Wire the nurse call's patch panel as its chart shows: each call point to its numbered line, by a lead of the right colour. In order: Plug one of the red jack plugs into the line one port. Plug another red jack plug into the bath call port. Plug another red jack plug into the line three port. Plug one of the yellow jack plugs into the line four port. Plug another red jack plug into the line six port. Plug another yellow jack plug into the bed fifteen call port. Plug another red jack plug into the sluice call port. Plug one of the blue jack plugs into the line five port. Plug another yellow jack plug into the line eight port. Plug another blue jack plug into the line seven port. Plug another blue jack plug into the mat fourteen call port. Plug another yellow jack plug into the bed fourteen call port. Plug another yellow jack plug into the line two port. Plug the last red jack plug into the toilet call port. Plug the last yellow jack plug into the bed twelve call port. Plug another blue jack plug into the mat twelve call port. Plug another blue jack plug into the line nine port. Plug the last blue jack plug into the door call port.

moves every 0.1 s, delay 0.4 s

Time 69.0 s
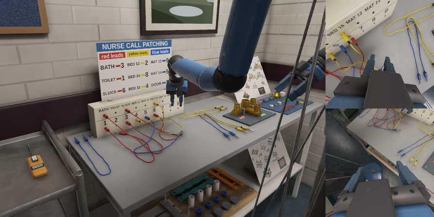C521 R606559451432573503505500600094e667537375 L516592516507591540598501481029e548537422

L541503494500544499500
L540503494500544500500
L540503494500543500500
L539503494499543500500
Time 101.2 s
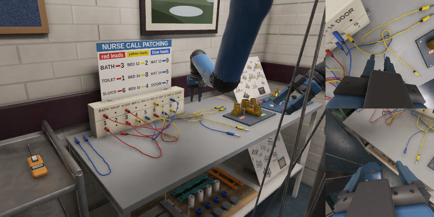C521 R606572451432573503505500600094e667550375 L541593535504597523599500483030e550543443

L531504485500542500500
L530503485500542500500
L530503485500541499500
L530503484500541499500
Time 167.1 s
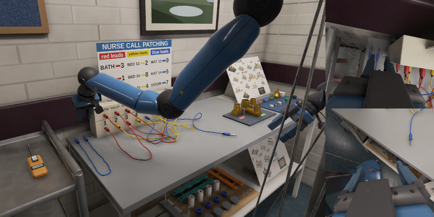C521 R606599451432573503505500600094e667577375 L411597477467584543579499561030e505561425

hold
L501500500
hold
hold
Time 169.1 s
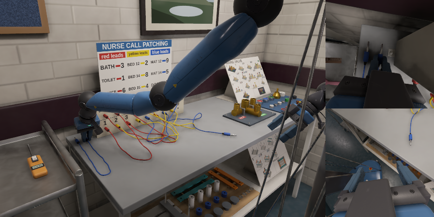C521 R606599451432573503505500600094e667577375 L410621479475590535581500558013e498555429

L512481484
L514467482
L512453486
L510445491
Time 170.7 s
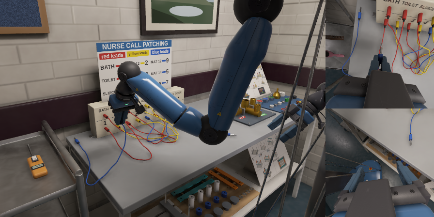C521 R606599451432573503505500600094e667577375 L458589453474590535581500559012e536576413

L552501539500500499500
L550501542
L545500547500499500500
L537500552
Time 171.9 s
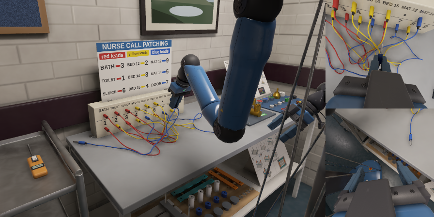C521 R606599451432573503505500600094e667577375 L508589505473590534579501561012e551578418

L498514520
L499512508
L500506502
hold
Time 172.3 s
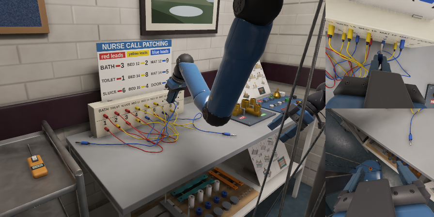C521 R606599451432573503505500600094e667577375 L505592528473590533578500562012e545572438

hold
hold
L498500502499501499500
L496500503
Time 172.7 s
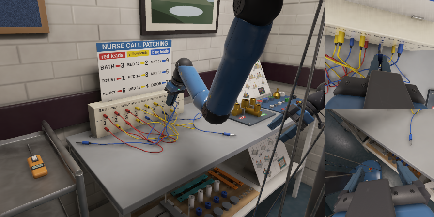C521 R606599451432573503505500600094e667577375 L505597532473590534578500562012e544571440

L495500504499500499500
L495500505
L495499507
L494499508
L493500509
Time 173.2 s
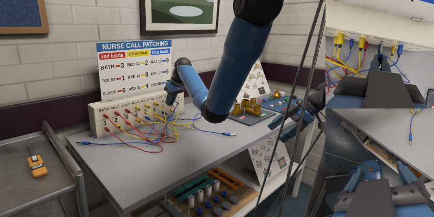C521 R606599451432573503505500600094e667577375 L504597532474591534579500561012e544571442

L492500510
L490500512
L490500513
L489500514
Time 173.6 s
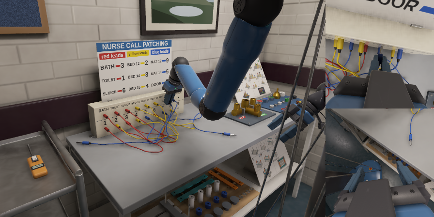C521 R606599451432573503505500600094e667577375 L502597535475591533579500562012e542569445

L491500512
L493500509
hold
hold
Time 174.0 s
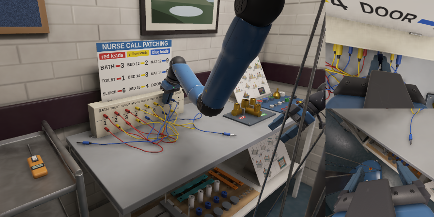C521 R606599450432573504505500600094e667577375 L499597538475592532579500561012e540567449

L497500504
L500500500503500502514
L501500499
hold
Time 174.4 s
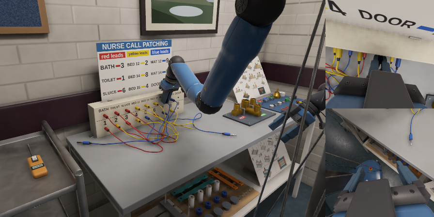C521 R606599450432573504505500600094e667577375 L499597539476592531579500562012e539566450

hold
hold
hold
L500499500
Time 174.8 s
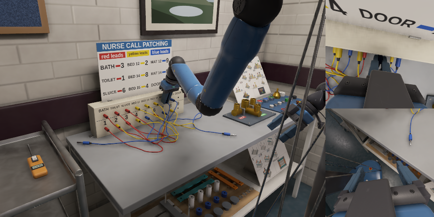C521 R606599451432573503505500600094e667577375 L499597539475591532579500562012e540567449

L503495496
L506490491
L509480488
L510472484500500500503
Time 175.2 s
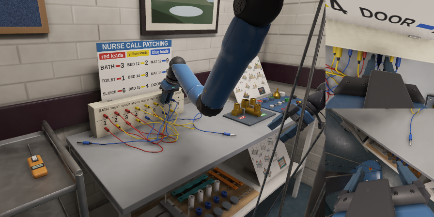C521 R606599451432573503505500600094e667577375 L499597539474591533579500562026e540567448

L510476473
L510486461499499500500
L511494448499497500500
L513498439500495500500
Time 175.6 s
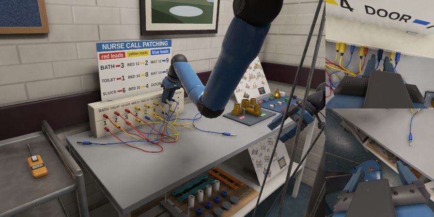C521 R606599451432573503505500600094e667577375 L501592536474591533579500562026e541568446

L514499435500493500500
L513500434499492500500
L511501434499491500500
L506501434499489500500
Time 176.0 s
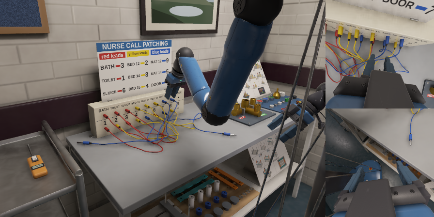C521 R606599451432573503505500600094e667577375 L506585520474591533578500563029e545573436

L493501435499489499500
L478501439499489499500
L464501446499489500500
L454500452499488500500
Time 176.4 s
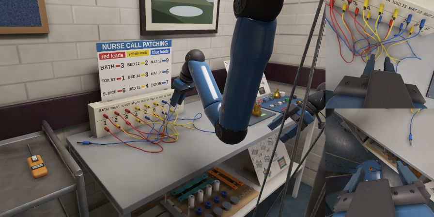C521 R606599451432573503505500600094e667577375 L512584491470591530570500571029e553578414

L448500457499488500500
L445500460499489500500
L441500469499489501500
L437500480499488501500
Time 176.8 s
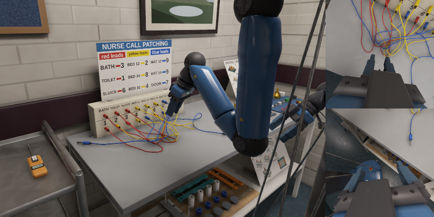C521 R606599451432573503505500600094e667577375 L503584465466591524558499582029e561578399

L436500497499488501500
L436500512499489500500
L438500524500489500500
L439499529500489501500
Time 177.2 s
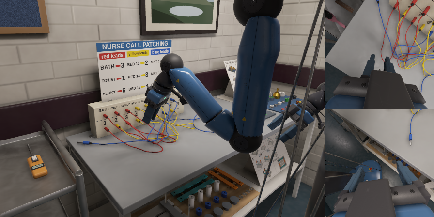C521 R606599451432573503505500600094e667577375 L480584448463591518543499590029e557579406

L441499531500490501500
L442500531500491501500
L445507529500493501500
L450517526500495500500
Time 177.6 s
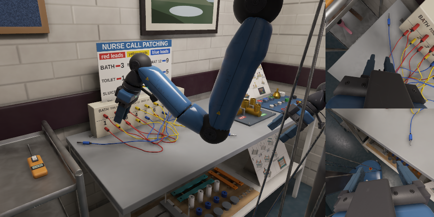C521 R606599451432573503505500600094e667577375 L452585452461592511527499596029e535576416

L463532519500496500500
L477543512500497501500
L490544506
L497538502
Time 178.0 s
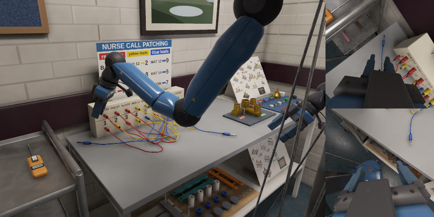C521 R606599451432573503505500600094e667577375 L427586465460591506514500599029e515566428

L500528500501500501500
L500517500
L500508500
hold
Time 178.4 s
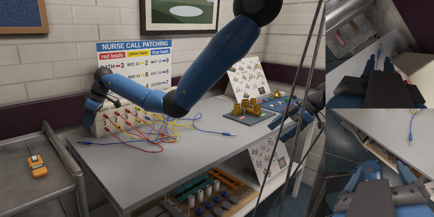C521 R606599451432573503505500600094e667577375 L416603471460592503510501600029e509562431

hold
hold
L499504499
L497508499
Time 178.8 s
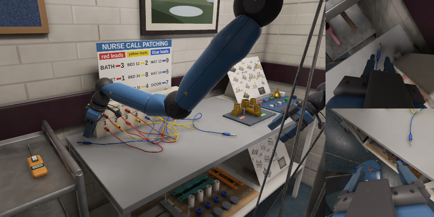C521 R606599451432573503505500600094e667577375 L416611471459591504510500600029e510563431

L496513499
L496516499500499500500
L496516499
L497512500
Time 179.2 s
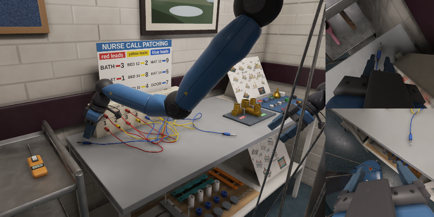C521 R606599451432573503505500600094e667577375 L416613471460591504510500600029e510563431

L499508500
L499505500500500500471
hold
hold
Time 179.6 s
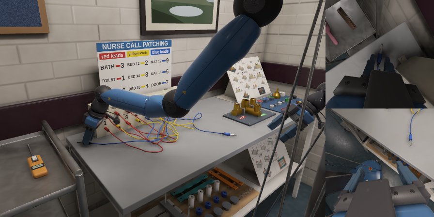C521 R606599451432573503505500600094e667577375 L414619470460591504509500600029e509562431

L500500500
hold
hold
L501500499
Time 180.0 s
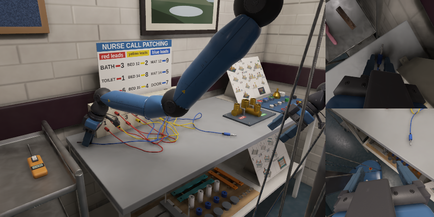C521 R606599451432573503505500600094e667577375 L414621470460591504509500600029e508561431

L505498494
L509495488
L516486480
L520474474500501500500
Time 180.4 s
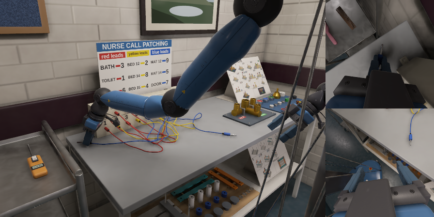C521 R606599451432573503505500600094e667577375 L414621470460591504509500600013e508561431

L517459478500502500500
L514448487500502500500
L520451494499503499500
L530461497499505499500
